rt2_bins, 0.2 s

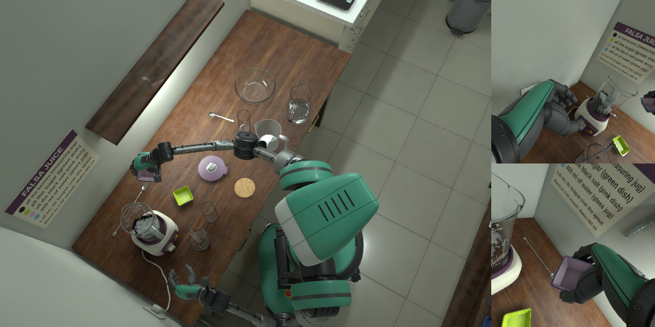R 677 -330 270, 9 4 -100, 99 -12 8, 65, tips 15 5 124, 21 87 126, 4 84 125, -12 82 121, -28 83 109. L 527 78 304, 29 -79 -54, -94 -34 0, 38, tips 15 -20 124, 21 -73 126, 4 -74 126, -13 -74 122, -28 -76 110. Base. Camera 237 266 1794, 1 -37 -93, -100 6 -4

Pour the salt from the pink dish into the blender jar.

0 126 106 98 147 128 117 120 128 128 128 128 128 128 128 128 128 128 128 128 128 128 128 128 128 128 128 128 128 154 128 128 128 128 128 128 128 128 128 128 128 128 128 128 128 128 128 128
